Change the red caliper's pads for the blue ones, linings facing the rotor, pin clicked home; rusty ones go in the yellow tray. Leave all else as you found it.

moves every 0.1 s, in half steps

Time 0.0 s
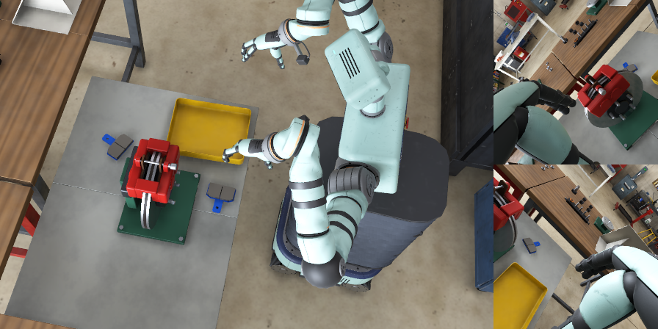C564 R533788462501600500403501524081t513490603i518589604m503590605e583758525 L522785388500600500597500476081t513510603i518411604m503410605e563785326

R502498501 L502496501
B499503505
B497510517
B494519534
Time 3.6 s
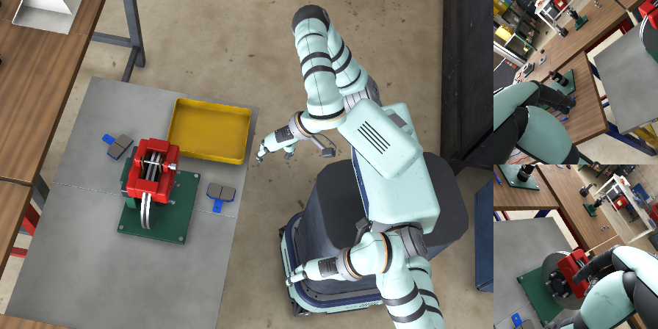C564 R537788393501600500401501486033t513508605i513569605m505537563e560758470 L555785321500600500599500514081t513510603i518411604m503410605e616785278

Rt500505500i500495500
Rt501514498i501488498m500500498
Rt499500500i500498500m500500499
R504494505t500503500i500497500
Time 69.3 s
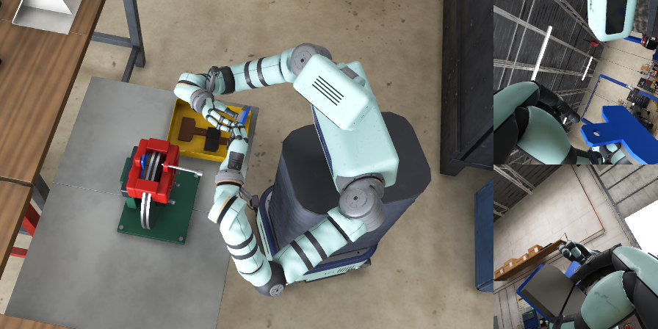C564 R516799422588498453461441429040t513512605i517564605m504564606e512867501 L514788408486550585471581448026t512487605i512434605m505463562e540845335

L508508514t500494500i500505500
L507504508i500505500
Lt500495500i500505500
Lt500495500i500505500
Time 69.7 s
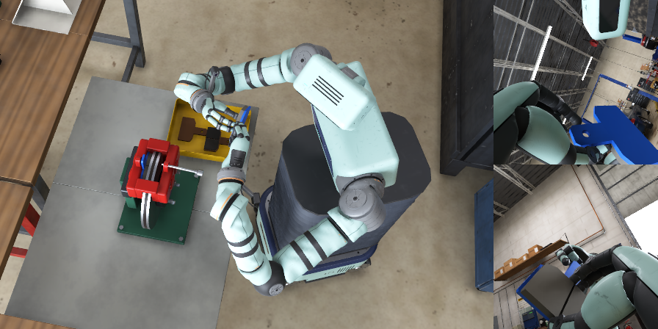C564 R516799422588498453461441429040t513512605i517564605m504564606e512867501 L514790410486550585471581448019t512482605i512439605m505463562e540847335

Lt500495500i500505500
Lt500495500i500505500
Lt500499500i500501500
Lt501492498i501508498
Lt502485495i503515495m500500497
Lt502479493i503520493
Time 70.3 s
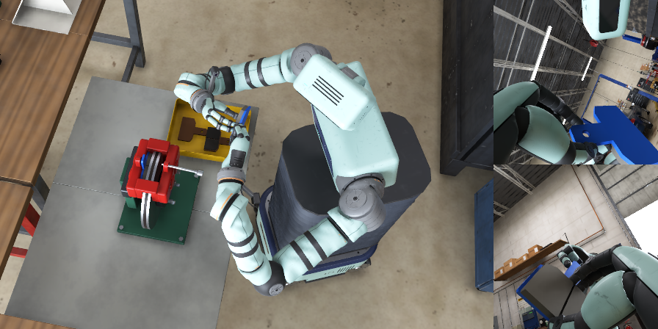C564 R516799422588498453461441429040t513512605i517564605m504564606e512867501 L515790410486550585471581448012t512478605i513443605m505463562e540847335

hold
Li503520493m500500497
Rt502522496i500487498m500492498
Rt501507499i500495499m500497499 Lm500500497
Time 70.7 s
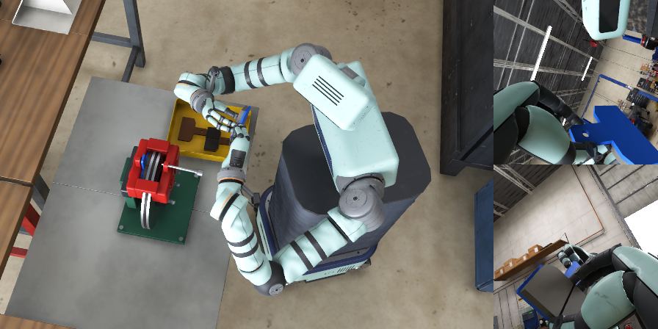C564 R516799422588498453461441429040t512512605i517564605m504564606e512867501 L515790410486550585471581448011t513477604i513444605m505463558e540847335

Rt500499500i500501500m500501500
Rt500499500 Lm500500498
Rt501499500i500502500m500502500
Rt501499500i500503500m500503500 Lm500500498
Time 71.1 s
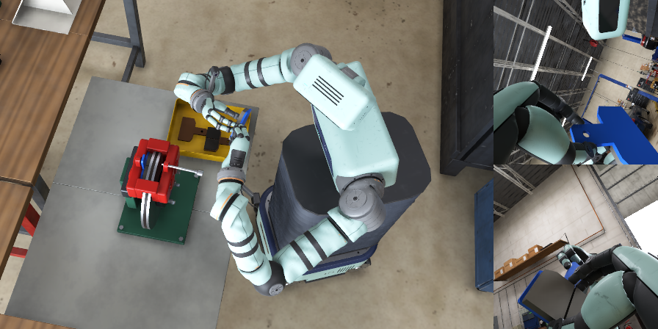C564 R516799422588498453461441429045t512509605i517566605m503566606e512867501 L515790410486550585471581448011t512477604i514445605m505463555e540847335

Rt501496500i500506500m500506500
hold
Rt501498500 Lt505480493m500499499
Rt500501500
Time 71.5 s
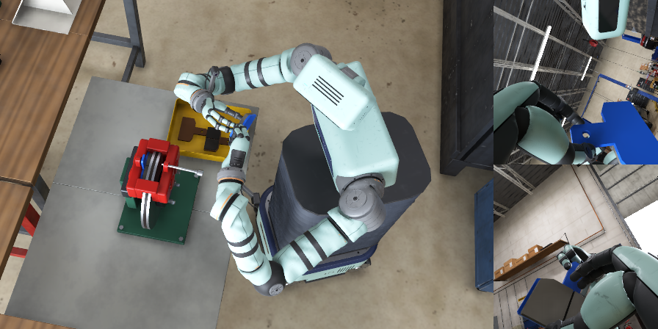C564 R516798422588498453461441429054t513505605i517571605m503572606e512867501 L515790410486550585471580448011t510477604i514445605m505463554e540847335

R501498502 L502496501
R492498507e501506489
R479498513e501508483
R468498518e498502488
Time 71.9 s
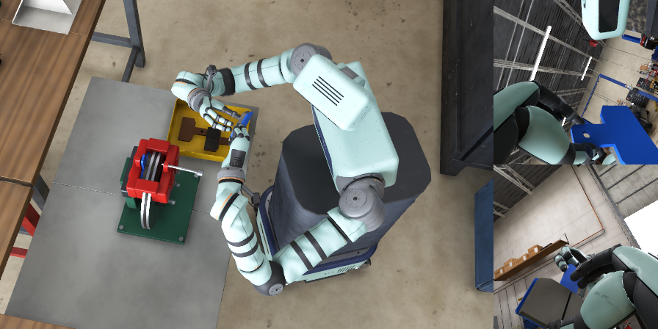C564 R513799423588498453461441429053t513506605i517571605m503572606e512868500 L514790410486550585471580448011t511477604i514445605m505462553e540847335

R465496521e498498488
R468496520e500500485 Lt506479493
R476498518e497498490
R486498510e496498495
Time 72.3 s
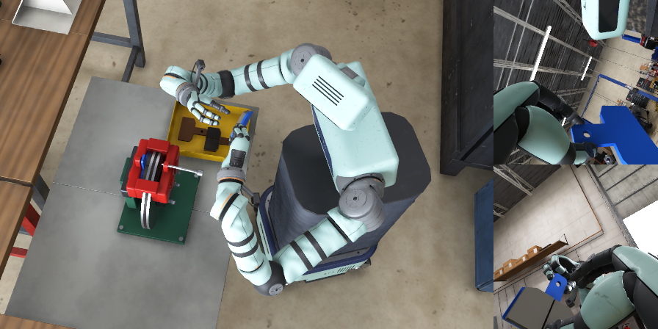C564 R505799428588498453461441429053t513506605i517571605m503572606e512868498 L514790410486550585471580448011t513477604i514445605m505462553e540847335

hold
hold
hold
hold
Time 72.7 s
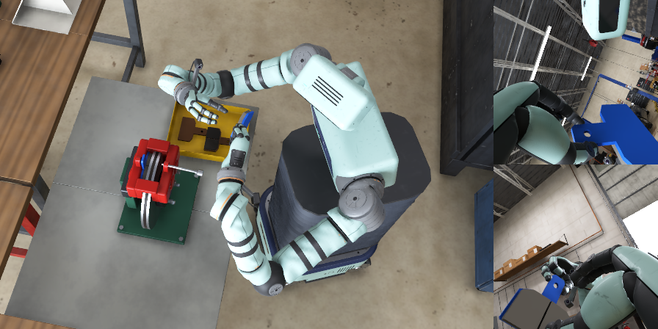C564 R505799428588498453461441429053t513506605i517571605m503572606e512868498 L514790410486550585471580448012t513477604i514445605m505462553e540847335

hold
R504498501
hold
hold
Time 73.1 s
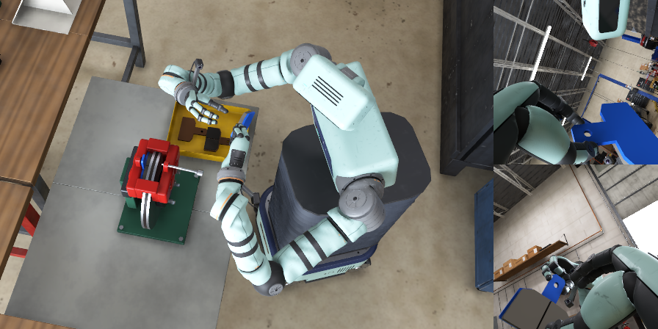C564 R505799428588498453461441429053t513506605i517571605m503572606e512868498 L514790410486550585471580448012t513477604i514445605m505462553e540847335

hold
Ri500501500m500499499
Rt500496501i499506501m500490497
Rt500490500i497512500m501475484
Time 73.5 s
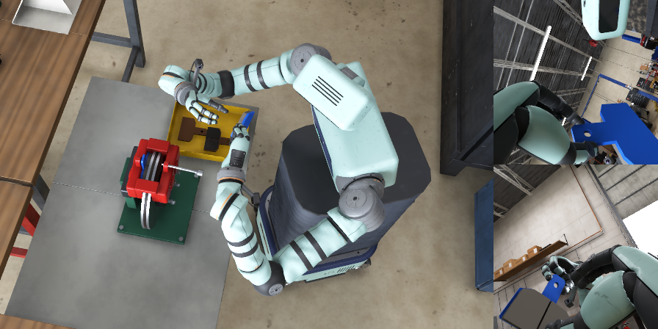C564 R505799428588498453461441429053t513506605i517572605m503571605e512868498 L514790410486550585471580448012t513477604i514445605m505462553e540847335

Rt500486499i496514499m501469469
Rt500487498i496511498m501476466
Ri498506498m501489476
hold
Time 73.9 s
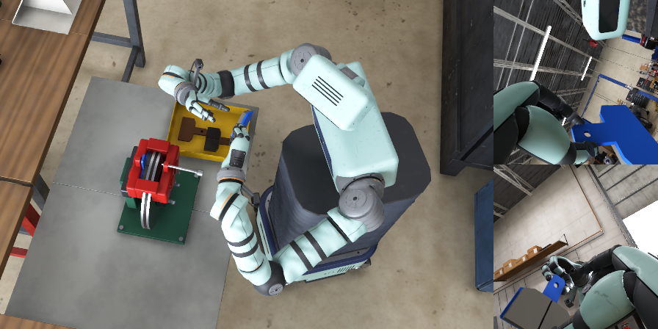C564 R505799428588498453461441429060t512491604i513588604m505537569e512868498 L514790410486550585471580448012t513477604i514445605m505462553e540847335

Rm501499494
Rm500500496
hold
L505500494499498502500
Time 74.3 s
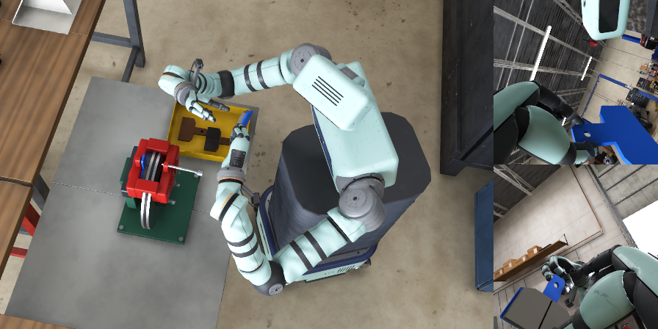C564 R505799428588498453461441429059t512489603i513586605m505537563e512868498 L514790410486550585471580448012t513477604i514445605m505462553e540847335

L509506483495494504500
L510512470490490507500
L509518455485486511500
R502498499504500505500t500505501i499494500 L499526448479482513500
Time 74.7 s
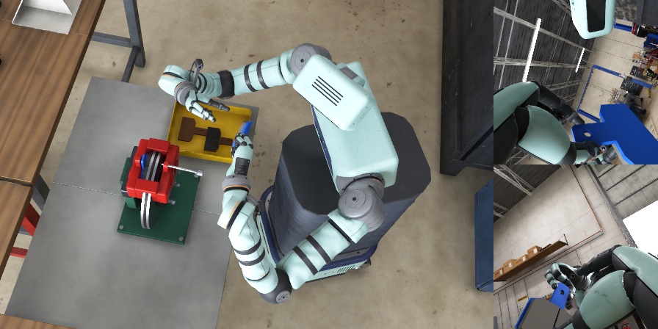C564 R505799428588498453461441430060t512489603i513586605m505537563e512868498 L515794403477556580471574440012t514477604i514445605m505462553e545847329

R501502496508502512500t500511501i499488500 L482530449474480512500
R500506492513506521500t500513501i500490500 L463528459474482510500
R496510487518510530500t500513500i500494499 L442524474475486508500
R493512485522510537500t500512500i500494499 L429520492476488505500
